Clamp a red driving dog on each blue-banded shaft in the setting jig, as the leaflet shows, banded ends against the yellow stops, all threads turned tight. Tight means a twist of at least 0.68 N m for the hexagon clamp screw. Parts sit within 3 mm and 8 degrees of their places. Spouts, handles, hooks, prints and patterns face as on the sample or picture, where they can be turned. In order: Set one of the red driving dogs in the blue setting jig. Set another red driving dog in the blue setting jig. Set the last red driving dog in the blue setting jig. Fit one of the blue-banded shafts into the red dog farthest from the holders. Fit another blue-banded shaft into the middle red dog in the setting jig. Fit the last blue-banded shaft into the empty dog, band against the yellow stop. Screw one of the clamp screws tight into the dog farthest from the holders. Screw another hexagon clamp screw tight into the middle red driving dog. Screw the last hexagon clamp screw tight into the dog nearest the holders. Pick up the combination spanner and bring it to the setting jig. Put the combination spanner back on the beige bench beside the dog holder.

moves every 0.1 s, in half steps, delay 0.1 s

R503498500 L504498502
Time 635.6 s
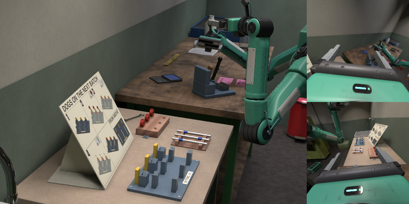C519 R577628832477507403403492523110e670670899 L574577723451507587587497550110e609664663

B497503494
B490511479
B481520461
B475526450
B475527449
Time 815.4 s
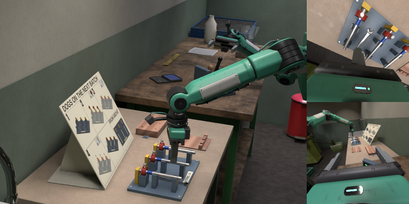C519 R594628838460507409408492539110e698670887 L531679616500600499494501600000e616586631

L507498502500504500519
L509500505500510500500
L512508508500522500500
L512516508500530500500
L509520505500536500500
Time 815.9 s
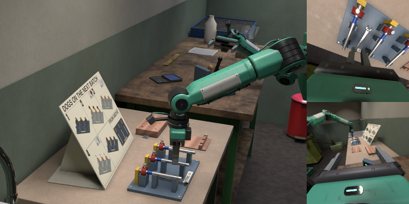C519 R594628838460507409408492539110e698670887 L532680617500600499506501600019e616586631

L509522505500538500500
L511526507500536500500
L511532507499532498500
L508532504499520498500
L505528503500508500500
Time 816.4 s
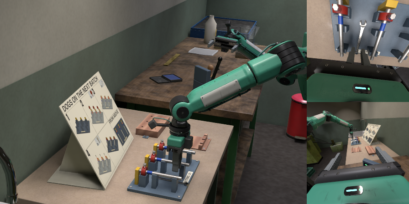C519 R594628838460507409408492539110e698670887 L534688619501600499536501593019e616588630

L504516502
hold
hold
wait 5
L503510500
L503522500
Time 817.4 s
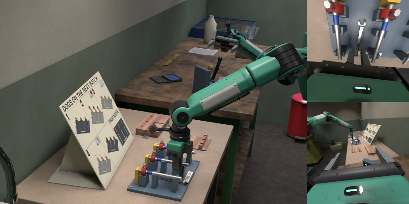C519 R594628838460507409408492539110e698670887 L534691619501600499537501593019e615590630

L502534499
L502534499
L503524500
L503508500500500503500
hold
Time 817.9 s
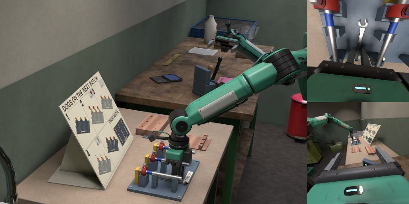C519 R594628838460507409408492539110e698670887 L534699619501600499537501593019e613595630

hold
hold
L503496500500500500481
hold
L503496500
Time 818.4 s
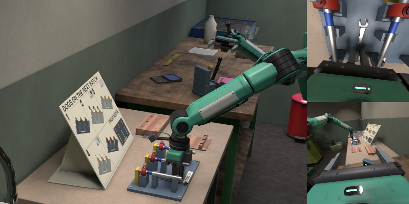C519 R594628838460507409408492539110e698670887 L534699619500600499537501593011e613595630

hold
L503490500
L503478500
L501456502
L503430503
L504410502
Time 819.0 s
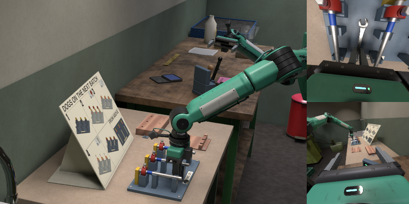C519 R594628838460507409408492539110e698670887 L534695619500600499537501593010e614592630

L503402500500496500500
L501420502500486500500
L499454498500474500500
L496482495500466500500
L494496492500464500500
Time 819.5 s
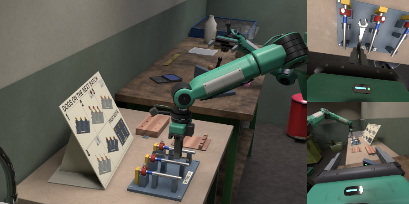C519 R595628838460507409408492539110e698670887 L534675619500600499528501596010e618582631

L494500492500464500500
L494504492500464500500
L494508492501472502500
L493516495501484502500
L496516495
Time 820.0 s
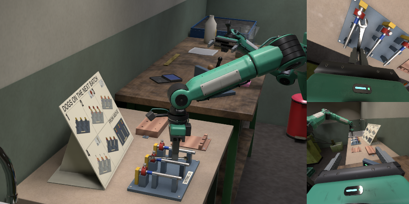C519 R594628838460507409408492539110e698670887 L531676617500600499497501600010e616584631

hold
L502498499498500501500
hold
hold
L504496502500500500500
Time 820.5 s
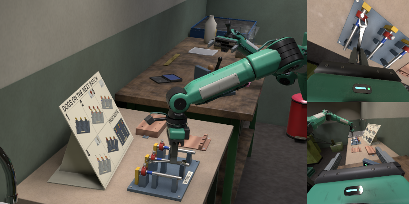C519 R594628838460507409408492539110e698670887 L530679616500600499494501600010e615586631

hold
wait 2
L503506500500498500500
L502514499
L495512497
L489504496502500499500
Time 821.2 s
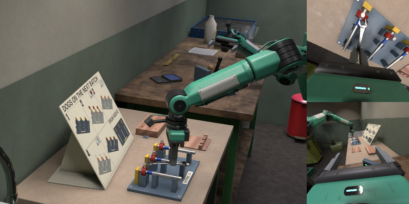C519 R594628838460507409408492539110e698670887 L530681616500600499493501600010e614587631

L489498496
L492498494500502500500
L497496487498514501500
L500496482498526501500
L502496477501532502500
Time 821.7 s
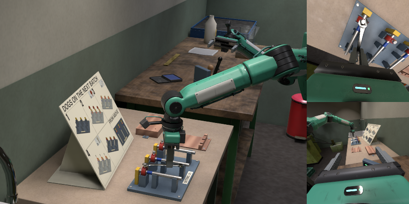C519 R594628838460507409408492539110e698670887 L527681613501600499500501600010e612592632

L501498476500534500500
L500498474498536501500
L497498474498536501500
L497498474498536501500
L495498475498534501500
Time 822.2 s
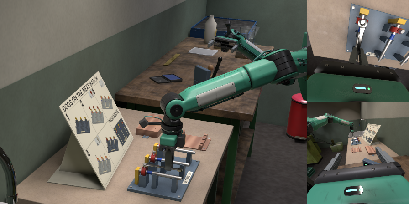C519 R594628838460507409408492539110e698670887 L526681608501600500530500596010e612595631

L497498484497522500500
L498498488497514500500
hold
L500498490
L500498490497506503500
L503498497497496503500
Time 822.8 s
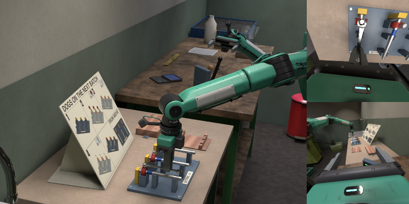C519 R595628838460507409408492539110e698670887 L526681606501600501539499592010e611599631

L505498503496486501500
L506498511496478501500
L507498512497476500500
L510496510497484500500
L514496504
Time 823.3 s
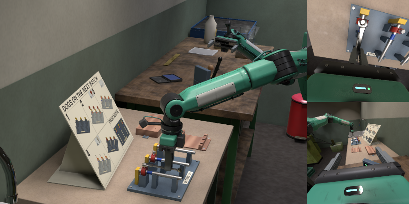C519 R594628837460507409408492539110e697670887 L527682608501600500525500597010e612595631

L518494503500498500500
L521490503
L515482503
L506472511500502500500
L493470542500512500500
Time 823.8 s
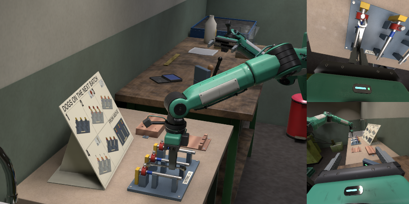C519 R594628838460507409408492539110e698670887 L530680609501600499522501597010e614590631

L483474574500522500500e498500501
L477480597500530500500e496512501
L475486608501536502500
L475492611501538502500
L475494611500540500500
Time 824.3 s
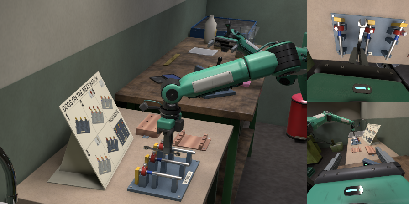C519 R594628838460507409408492539110e698670887 L525675628501600499543501591010e613589631

L474494613500540500500
L474496613503538500500
L474496610503538500500
L476496606501538502500e462662529
L476494606498538501500e452648552
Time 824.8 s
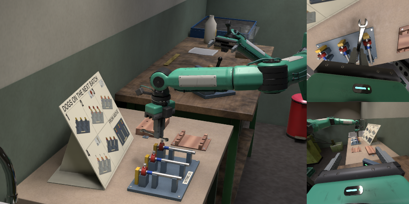C519 R594628838460507409408492539110e698670887 L518674658501600500572500570010e607609633

L474492613498538501500
L473494615500538500500
L472494614500538500500
L474494613500538500500
L474496613501538502500
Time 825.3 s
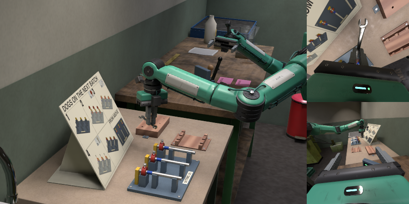C519 R594628838460507409408492539110e698670887 L510673688501600499591500541010e593636650

L474496610501538502500
L474496610501538502500
L475494611500538500500
L474494613500538500500
L472494611501538502500
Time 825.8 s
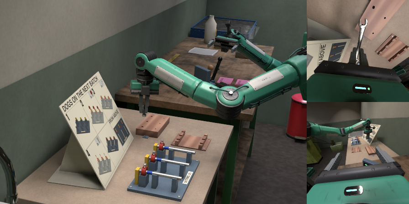C519 R594628838460507409408492539110e698670887 L503673717501600499600499507010e581641672

L474496610500538503500e462496601
L474498610500540503500e466492606
L475504611500540500500
L475516608500538500500
L476534603501538502500
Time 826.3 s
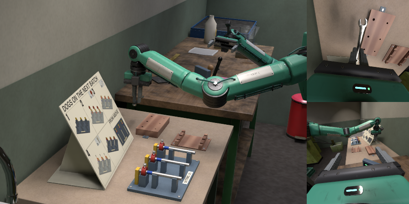C519 R594628838460507409408492539110e698670887 L495673747501600499596499471010e572639698

L479558587501538502500
L485578570501536502500
L491590546500534503500
L498588525500528503500
L502568509501518502500
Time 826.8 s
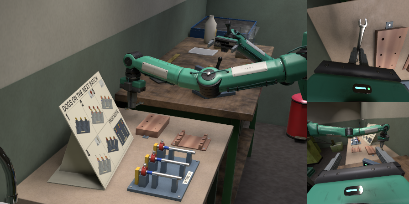C519 R594628838460507409408492539110e698670887 L490689768500600499580499440010e571638721

L503544500
L503526497
L504516499
L504508499
L503504500
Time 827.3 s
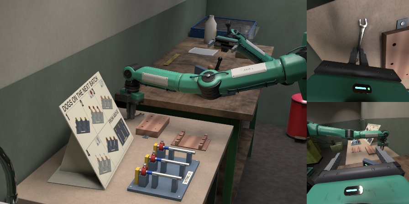C519 R594628838460507409408492539110e698670887 L490702769500600499575500434010e572641724

hold
hold
hold
hold
L504498499500500500530
hold
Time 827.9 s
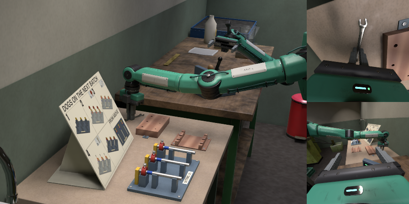C519 R594628838460507409408492539110e698670887 L490702770499600499575500434010e572641725

hold
hold
L504496499
L504486499
L504472499
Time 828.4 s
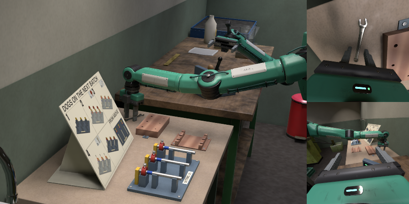C519 R594628838460507409408492539110e698670887 L490702770500600499575500434040e572642725

L504446499
L504424499e493478501
L507406499
L513400497
L534400490
